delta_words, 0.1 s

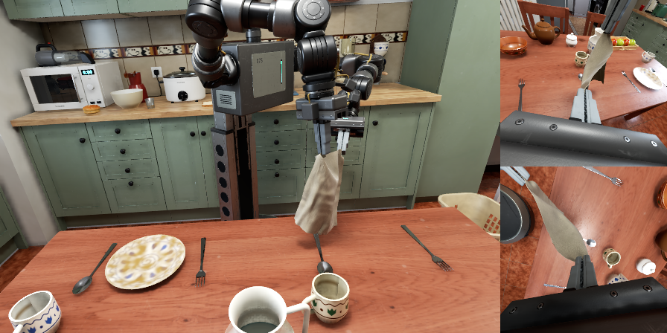R 162 242 625, 11 99 -11, 60 -15 -79, 2. L 252 306 774, -31 48 -82, -93 2 36, 2. Camera 535, -2 41 91, 100 5 0

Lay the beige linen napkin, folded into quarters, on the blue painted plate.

R left 4 down 12 near 2 tipnear 5 ccw 7 open 3 L right 4 up 12 away 8 tipaway 6 tipright 2 close 1
